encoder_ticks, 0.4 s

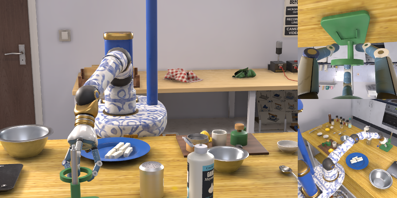R joints -2 65 -31 48 44 35 -83, 842 -131 96, 64 -9 -77, 50 80 32, 42, tips 0 -29 146, 25 15 146, -25 15 146. Torso joints 579. Base. Camera 2168 -21 641, -97 7 -24, 7 100 -1
2026,2788,1697,2592,2550,2442,1109,42,0,-29,146,25,15,146,-25,15,146,579,0,0,2048

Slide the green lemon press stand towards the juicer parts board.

2021,2752,1712,2662,2549,2430,1079,43,0,-30,146,25,15,146,-25,15,146,579,0,0,2048
